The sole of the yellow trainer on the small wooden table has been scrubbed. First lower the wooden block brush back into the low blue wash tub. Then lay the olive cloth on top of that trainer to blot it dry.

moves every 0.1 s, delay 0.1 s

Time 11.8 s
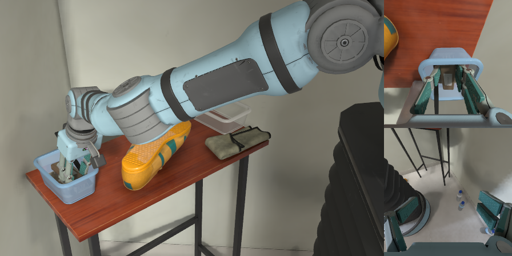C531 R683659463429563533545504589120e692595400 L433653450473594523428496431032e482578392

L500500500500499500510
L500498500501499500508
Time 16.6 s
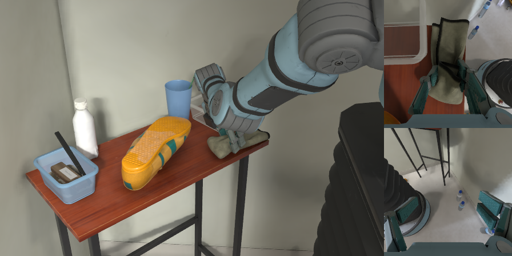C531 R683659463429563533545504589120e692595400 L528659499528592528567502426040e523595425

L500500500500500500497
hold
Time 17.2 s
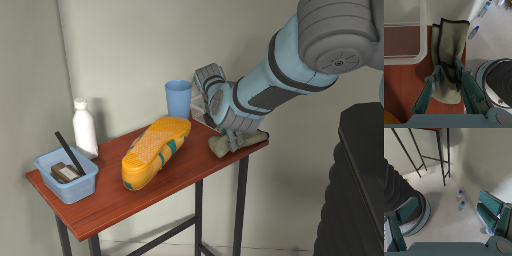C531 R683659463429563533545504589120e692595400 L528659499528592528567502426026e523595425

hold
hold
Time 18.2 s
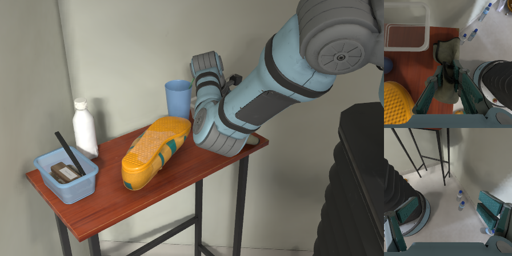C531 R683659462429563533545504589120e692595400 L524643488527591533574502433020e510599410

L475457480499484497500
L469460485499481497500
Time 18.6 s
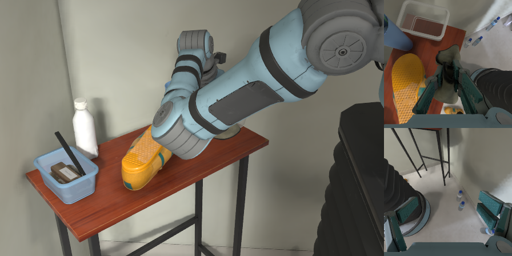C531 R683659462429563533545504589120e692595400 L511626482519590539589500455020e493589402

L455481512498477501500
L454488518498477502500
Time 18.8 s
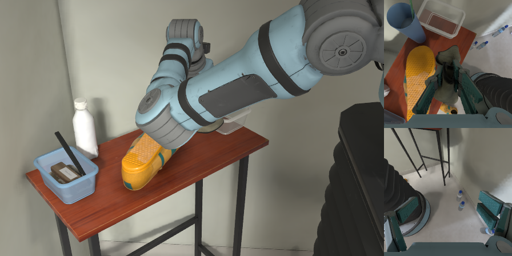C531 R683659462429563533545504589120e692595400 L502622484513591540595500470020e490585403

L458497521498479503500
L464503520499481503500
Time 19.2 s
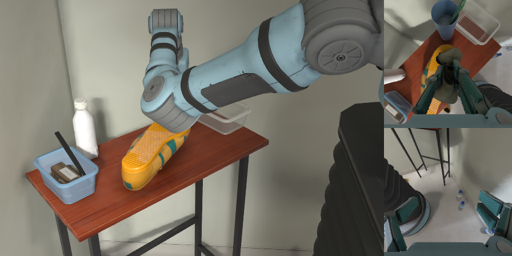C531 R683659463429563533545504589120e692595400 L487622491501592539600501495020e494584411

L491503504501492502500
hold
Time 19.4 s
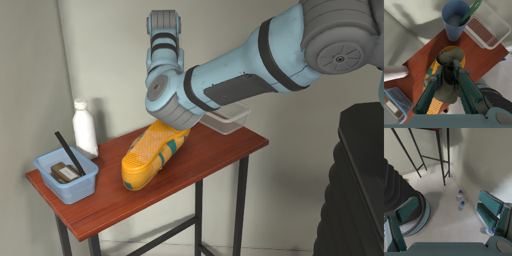C531 R683659463429563533545504589120e692595400 L485623492497592539600502502020e495584412

hold
hold
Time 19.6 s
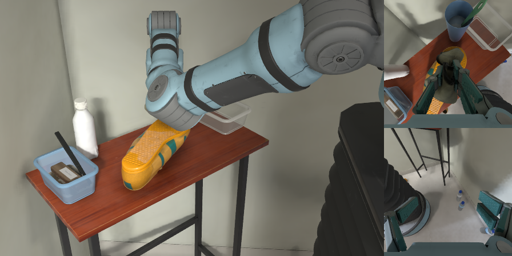C531 R683659463429563533545504589120e692595400 L484623492497592540600503502020e494584411

hold
hold
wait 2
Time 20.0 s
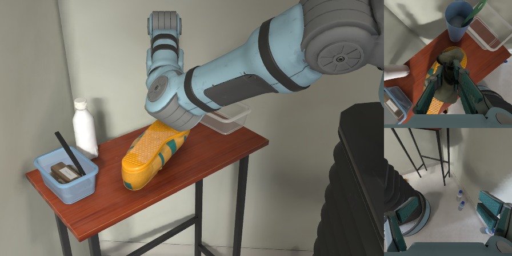C531 R683659463429563533545504589120e692595400 L484623492496592540600503502020e494584411

hold
hold
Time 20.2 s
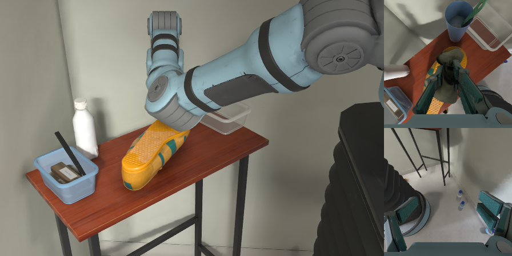C531 R683659463429563533545504589120e692595400 L484623492496592540600503502020e494584411

hold
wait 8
L498503498500506500500
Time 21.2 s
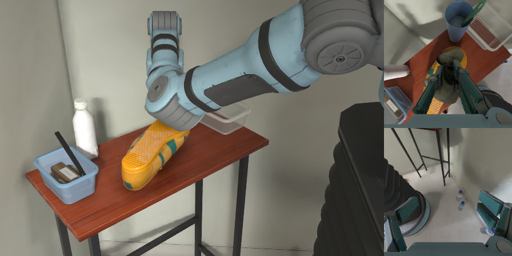C531 R683659463429563533545504589120e692595400 L484623492496592540600503502020e494584411

L497507496500512500500
L496509494500516500500
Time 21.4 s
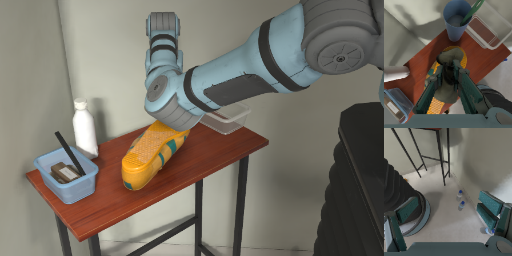C531 R683659463429563533545504589120e692595400 L484625492500592540600503494020e494584410

L496509492500517500500
L494513489500514500500
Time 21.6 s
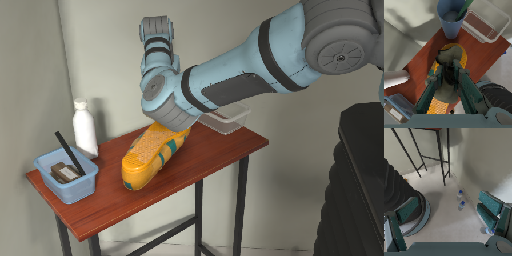C531 R683659463429563533545504589120e692595400 L483627490505592540598503481020e492583409

L493518485500510500500
L492520483500506501500
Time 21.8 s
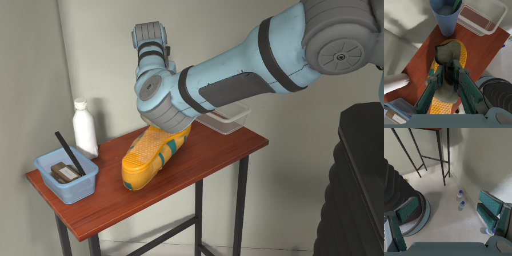C531 R683659463429563533545504589120e692595400 L482630487508592539597503474020e490583406

L492520482500504501500
L493517485500503500500
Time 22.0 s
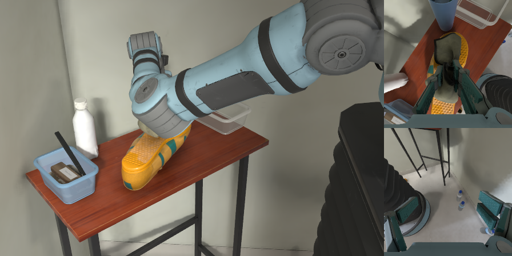C531 R683659463429563533545504589120e692595400 L480635484508592539596504471020e489583402

L495513489
L498507494499501500500
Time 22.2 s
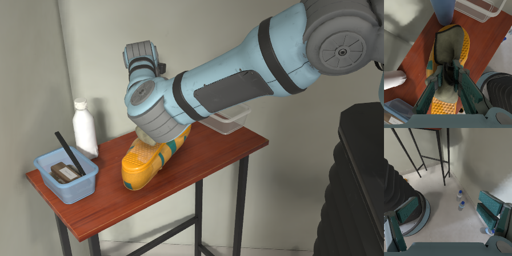C531 R683659463429563533545504589120e692595400 L479638481509591539595503470020e488583400

hold
hold
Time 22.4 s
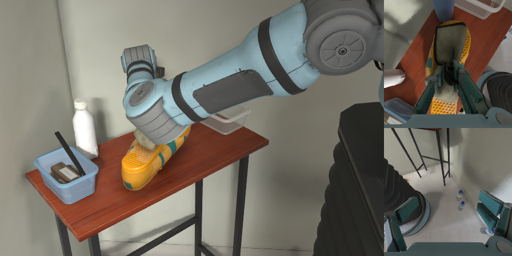C531 R683659463429563533545504589120e692595400 L479638481509592539595503469020e488583400

L500499500
hold
hold
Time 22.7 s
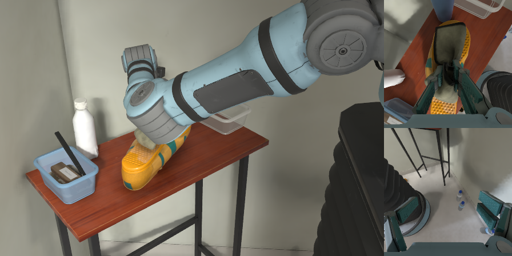C531 R683659463429563533545504589120e692595400 L479638481509592538595503469020e488583400

L500500499500501500540
L500498499500501499540
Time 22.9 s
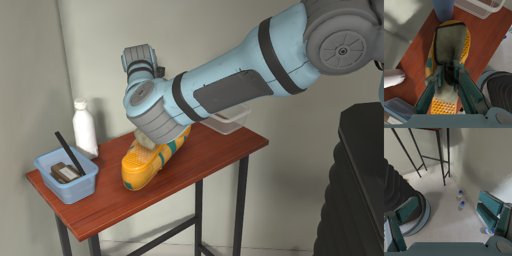C531 R683659463429563533545504589120e692595400 L479638481509592538595503469022e488583400

L499490497500501499540
L499480495499501499540
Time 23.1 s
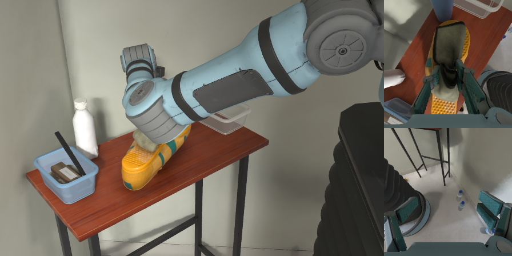C531 R683659463429563533545504589120e692595400 L479637480510592538595502469051e487582400

L501469492499502499539
L505460489498502499522
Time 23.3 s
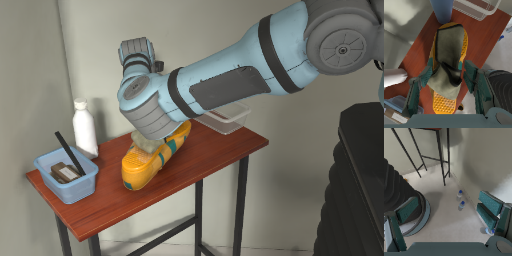C531 R683659463429563533545504589120e692595400 L479631479511592538595502468089e484578398

L510457487498502498500
L514457486498502498500
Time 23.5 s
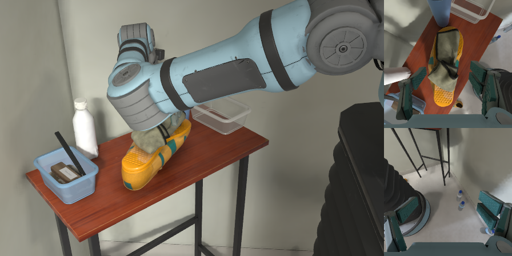C531 R683659463429563533545504589120e692595400 L481622476512592537594501467093e480571395

L517462486497502498500
L517468487497502497500
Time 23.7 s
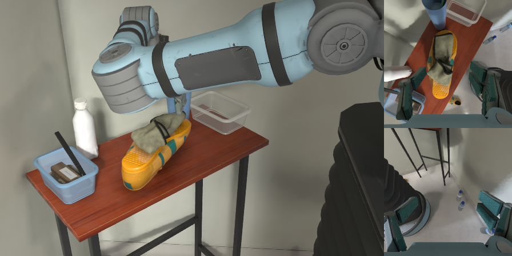C531 R683659462429563533545504589120e692595400 L484613473512593535594501466093e476562393

L515474488
L513480491498502498503e493444499
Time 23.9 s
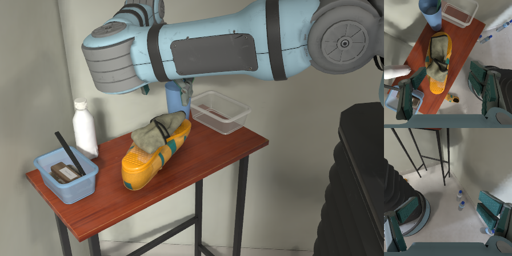C531 R683659463429563533545504589120e692595400 L487608471514593534594499465093e473551392

L509488495e498467503
L503495498499501498500e500488503
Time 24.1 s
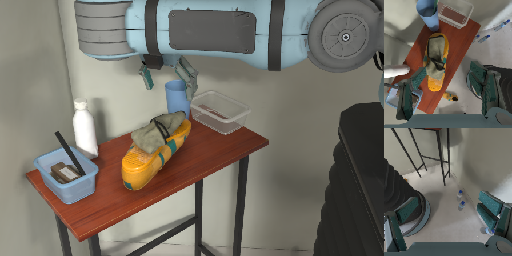C531 R683659462429563533545504589120e692595400 L489605470514593533593499464096e473543392

hold
L500500500
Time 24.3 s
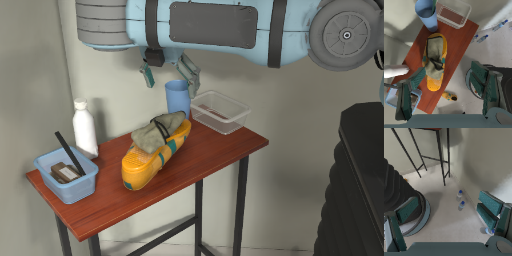C531 R683659463429563533545504589120e692595400 L489605470515593533593497464096e473542392

hold
hold
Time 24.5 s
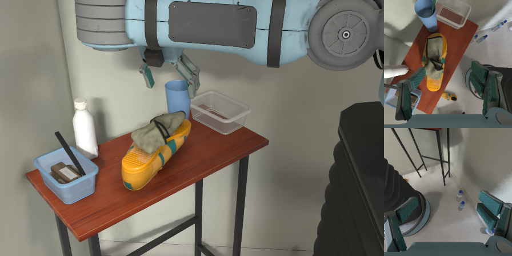C531 R683659463429563533545504589120e692595400 L490605470516593533593497464096e473542392

hold
hold
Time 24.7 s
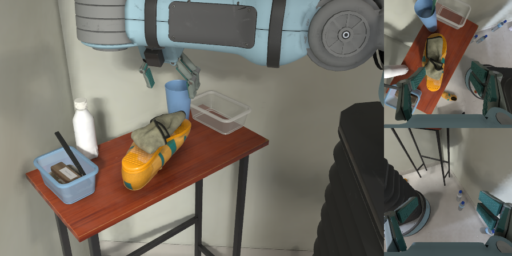C531 R683659463429563533545504589120e692595400 L490605470516593533593497464096e473542392

hold
hold
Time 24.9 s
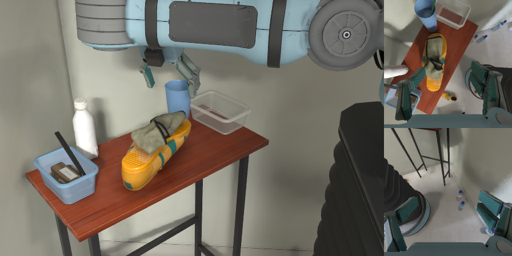C531 R683659463429563533545504589120e692595400 L490605470516593533593497464096e473542392

hold
hold
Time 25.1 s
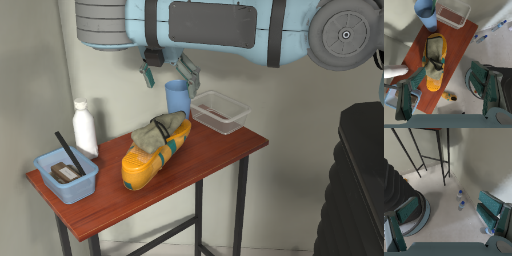C531 R683659463429563533545504589120e692595400 L490605470516593533593497464096e473542392

done
